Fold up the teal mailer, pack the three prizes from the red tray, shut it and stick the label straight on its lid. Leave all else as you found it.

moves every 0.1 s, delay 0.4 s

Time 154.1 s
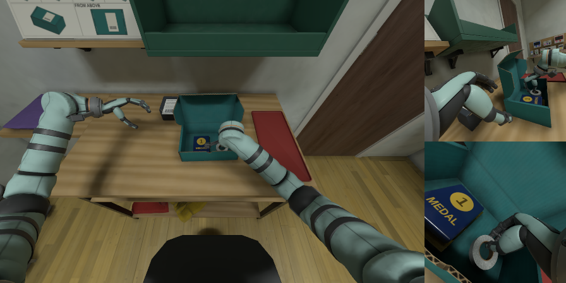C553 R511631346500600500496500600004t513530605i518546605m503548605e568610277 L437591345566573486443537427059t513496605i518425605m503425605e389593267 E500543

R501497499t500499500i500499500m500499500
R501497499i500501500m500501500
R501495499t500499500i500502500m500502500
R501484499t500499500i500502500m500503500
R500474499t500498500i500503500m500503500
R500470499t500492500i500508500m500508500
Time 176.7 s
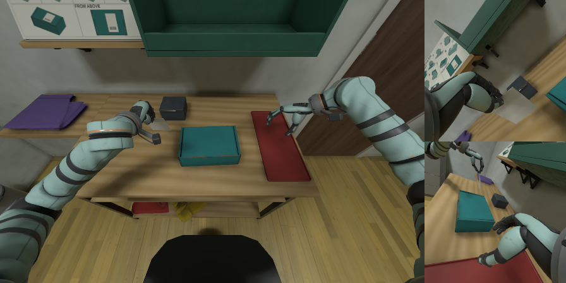C553 R559597338472594478422491562058t513504605i518575606m503575606e618577270 L449587337497588547504547412000t513465603i517457604m503456604e395599268 E500543

R500498499 L552507497516500501500e534507515
L552507497516500501500e535506514
L552506498516500500500e536503513
L551506498516501500500e537501512
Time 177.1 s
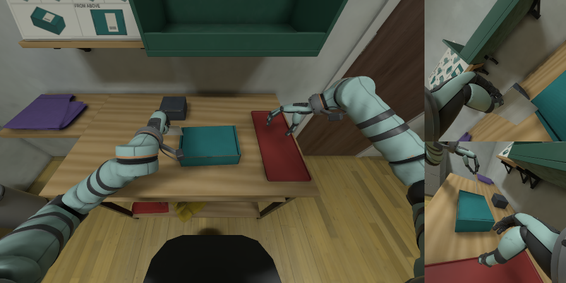C553 R559597338472594478422491562058t513504605i518575606m503575606e618577270 L468589334495579561504561421000t513465603i517457604m503456604e409606273 E500543

L547506498515501501500e536500510
L528504499509501500500e522499506
L508500499e506498503
hold
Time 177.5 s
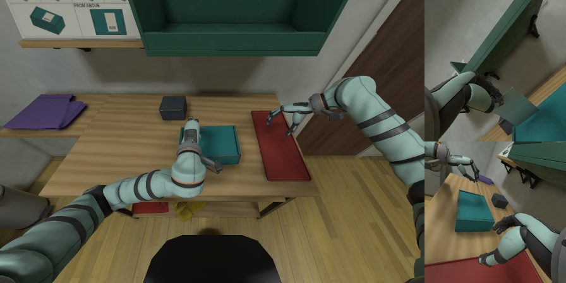C553 R559597338472594478422491562058t513504605i518575606m503575606e618577270 L491592333494562578504578438000t513465603i517457604m503456604e426608279 E500543

hold
hold
Lt500491497m501502500
L499499500
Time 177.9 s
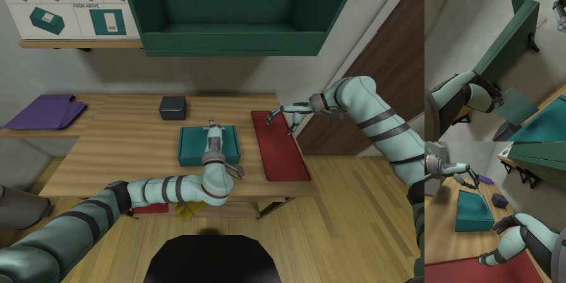C553 R559597338472594478422491562058t513504605i518575606m503575606e617577269 L502593333494553585503585447000t513465603i517457604m503456604e432608280 E500543

L498499500
hold
Li500508497m500504498
L499499499
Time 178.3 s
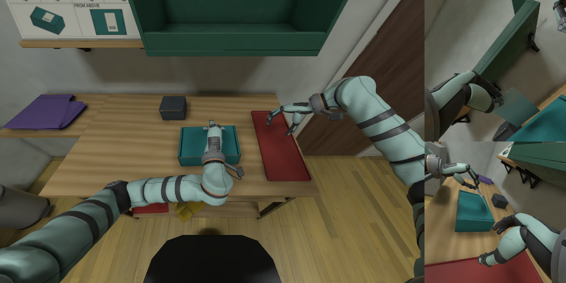C553 R559597338472594478422491562058t513504605i518575606m503575606e618577269 L502594333495553585503585447000t513466603i517457604m504455605e432608280 E500543

hold
L499505498
L499515496
L499522494
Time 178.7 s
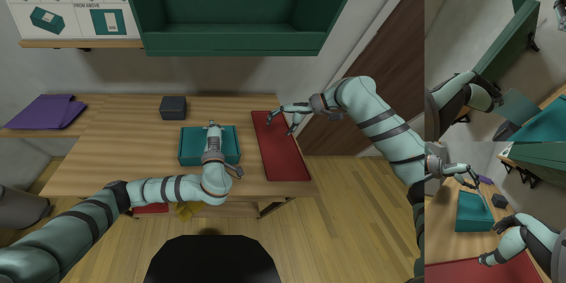C553 R559597338472594478422491562058t513504605i518575606m503575606e618577269 L501594333495553585503585447000t512466603i518458605m504456605e431608280 E500543

L500523490
L500522488e499506491
L500521489e498505493
L499520492e499505493
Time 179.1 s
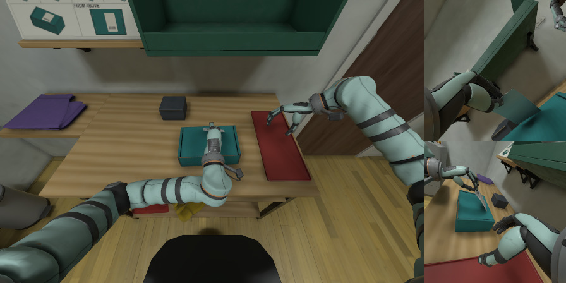C553 R559597338472594478422491562058t513504605i518575606m503575606e618577269 L501598332495553585503585447000t512466603i518458605m504456605e430610278 E500543

L499518494
L499512496
hold
hold
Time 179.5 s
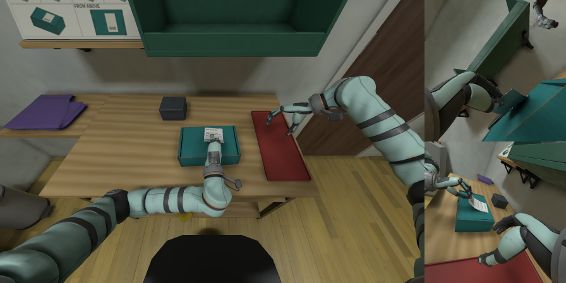C553 R559597338472594478422491562058t513504605i518575606m503575606e618577270 L502609328495553585503585447000t512466603i518458605m504456605e430613274 E500543

Lt501489496
hold
L500498499500498500500
L500498499500494500500
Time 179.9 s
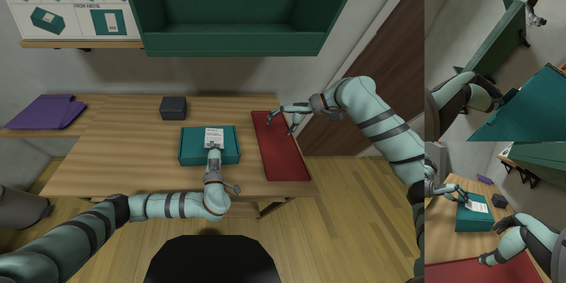C553 R559597338472594478422491562058t513504605i518575606m503575606e618577270 L502613327495553585503585447000t512466604i518458605m504456605e430614273 E500543

L500498498500494500500
L500499498500497500500
hold
hold
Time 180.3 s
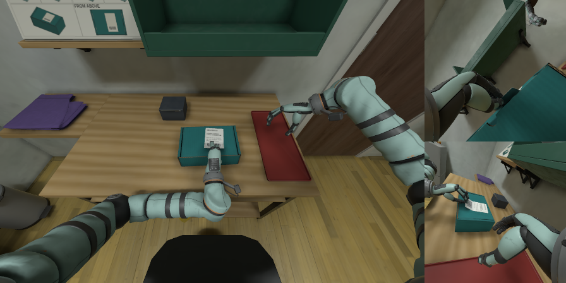C553 R559597338472594478422491562058t513504605i518575606m503575606e618577270 L502613327493553584505585447000t512466604i518458605m504456605e432615271 E500543

hold
hold
Lt502489496m500503499
R498498499 L500499498
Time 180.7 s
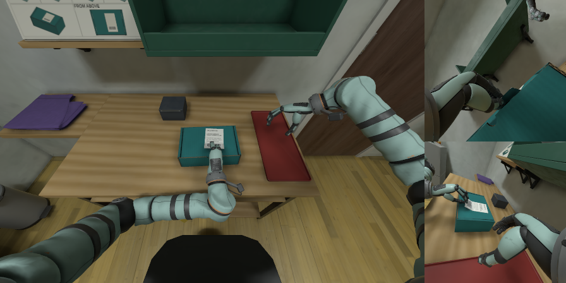C553 R559597338472594478422491562058t513504605i518575606m503575606e618577270 L502613327489553584507585447000t512466604i518458605m504456605e433616270 E500543

hold
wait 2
L498497501493500499500t501494498i499504498m500501499
L498495503485500498500t501500500i500501500m500501500
L498495503483500498500t500501500i500499500m500499500e505500501
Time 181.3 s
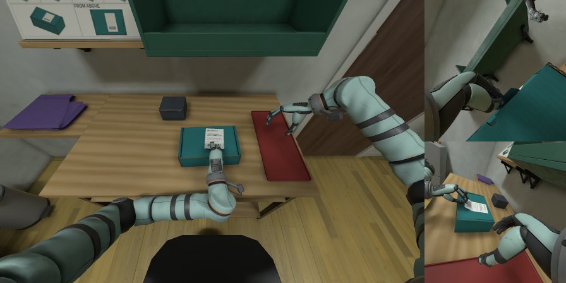C553 R559597338472594478422491562058t513504605i518575606m503575606e618577270 L502613327489553584507585447000t513466604i518458605m504456605e434616270 E500543

L497496503483500498500t500501500i500498500m500498500e506500501
L498496504483500498500t500502500i500497500m500497500e509501499
L498497504483500497500t500502500i500497500m500496500e512502497
L498498504483500497500t500510500i500489500m500490500e514502497
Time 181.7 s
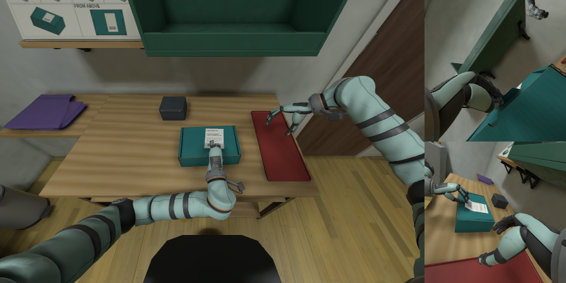C553 R559597338472594478422491562058t513504605i518575606m503575606e617577270 L502613328490565575508576436000t513468604i518458605m504456605e435616270 E500543

L498498503484500498500t499513500i500488501m500490501e516502498
L498498503484499498500t499513499m500492500
L499498504484499498500t500510499
L499498504483500498500t500508500i499498500
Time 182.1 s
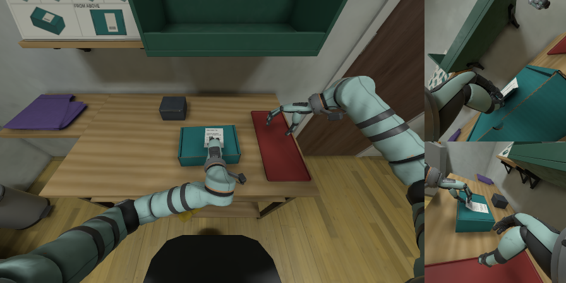C553 R559597338472594478422491562058t513504605i518575606m503575606e617577270 L501613329493583556511556418005t513470604i518454605m504452605e439617269 E500543

L499499503483500497500e520496501
L498500503484500497500t500502501e517493505
L498500504484500498500t500500501e516492507
L499500503483500498500t500494500e517491508
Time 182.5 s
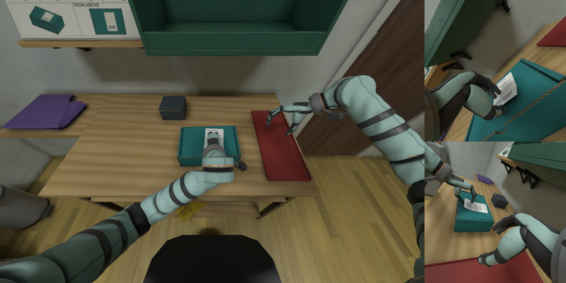C553 R559597338472594478422491562058t513504605i518575606m503575606e618577270 L501613330495594533512533406028t512483603i518444606m504443605e449617267 E500543

L499501502483500498500t500493500e516490508
L498501502484499498500e516490507
L499502501485499498500t500499500i500501500e515491507
L499503500490500499500t501495499i500505499m500502500
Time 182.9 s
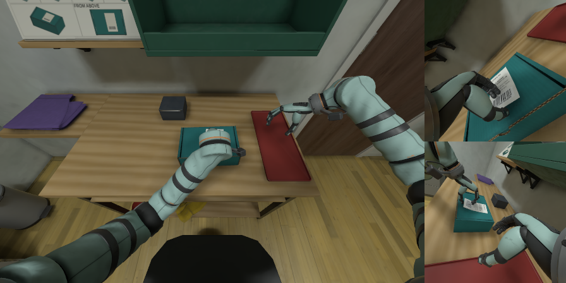C553 R559597338472594478422491562058t513504605i518575606m503575606e617577270 L501614331499600507513507401031t512486604i517443605m504442605e456614269 E500543

Lt501490498i500508498m500504499
Lt501487497i500509498m500505499
hold
Lt501490498i500505499
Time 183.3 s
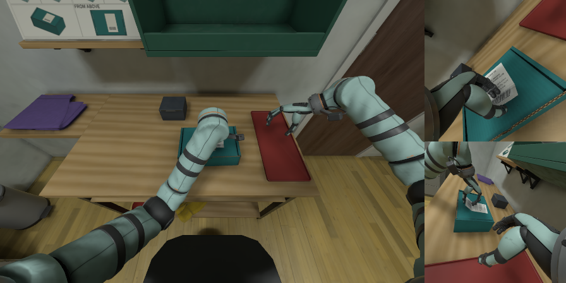C553 R559597338472594478422491562058t513504605i518575606m503575606e617577270 L501614332502599484513484402026t512481604i517443605m504442605e463611272 E500543

L499503496t500500501i500497501m500497501
L499503494t500517503i500481502m500484502e494502500
L500502493t500525502i500474501m500478502e493502500
L500502493t500530500i500469500m500477501e495502499
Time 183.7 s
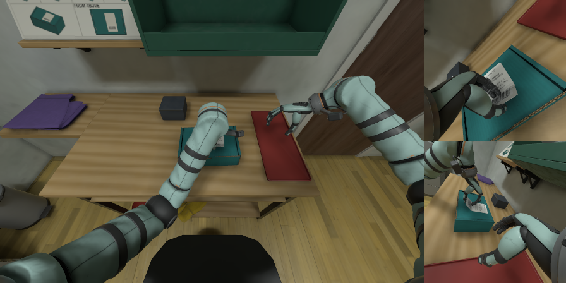C553 R559597338472594478422491562058t513504605i518575606m503575606e617577270 L501614332502599483513483402020t513477603i518446605m504442604e463610272 E500543

L499503493t500523498i500468498m499476500e496502499
L499505496t500510498i501470494m499480498e495502500
L498506498t500502499i501476492m499485497e495502500
L498504498m499485498e496502500
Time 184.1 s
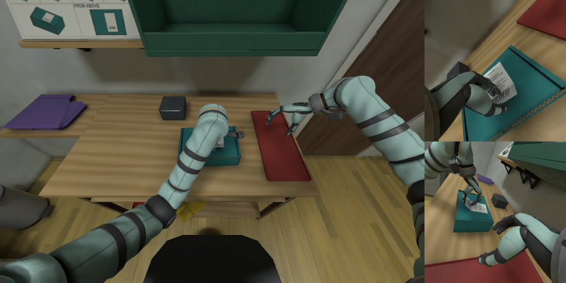C553 R559597338472594478422491562058t513504605i518575606m503575606e617577270 L501613330502599483513483402045t513492606i517437606m504431605e463611271 E500543

L498503496i500493497m500485499e497502499
L499503495i500502501m499485499e498502499
L499503495i500509503m499487500e498502499
L499503495i500510504e498502499
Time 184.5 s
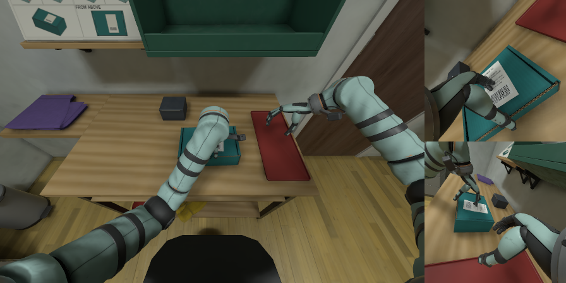C553 R559597338472594478422491562058t513504605i518575606m503575606e617578271 L501613328502599484513484402081t513506604i518407603m504418604e461612272 E500543

L499503495i500507502e498501498
L498503496m499494501e498501498
L498503497m499497501
Lm499500501
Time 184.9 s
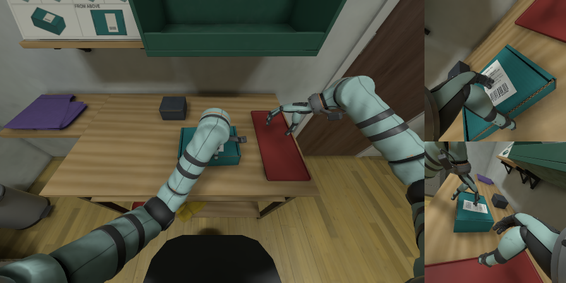C553 R559597338472594478422491562058t513504605i518575606m503575606e617577271 L502613326501599484513484402081t513506604i518411604m504411604e461612271 E500543

Lm499502501
Lm499504501
L498503499499500499500m499505501
L500498500500505500500m499507502e490498508
